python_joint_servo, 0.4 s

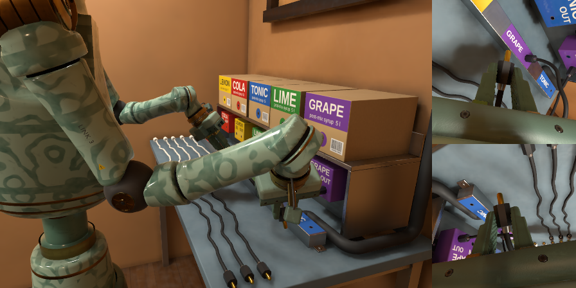R joints 20 -7 24 101 75 -143 143, 453 -243 940, 23 46 -86, -96 23 -14, 20. L joints 19 30 -38 117 43 -88 108, 464 143 958, 58 -21 -79, 42 -75 51, 20. Torso joints 439. Base. Camera 150 -733 1253, 29 91 -28, 95 -31 -1
right.servo_j([0.355, -0.114, 0.420, 1.760, 1.314, -2.491, 2.491])
right.gripper.move(0.020)
left.servo_j([0.334, 0.520, -0.661, 2.034, 0.756, -1.529, 1.892])
left.gripper.move(0.020)
torso.move(0.439)
base.move(0.000, 0.000, 0.000)

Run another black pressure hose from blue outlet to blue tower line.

right.servo_j([0.456, -0.103, 0.521, 1.549, 1.272, -2.209, 2.414])
right.gripper.move(0.000)
left.servo_j([0.461, 0.563, -0.674, 1.801, 0.918, -1.139, 1.477])
left.gripper.move(0.000)
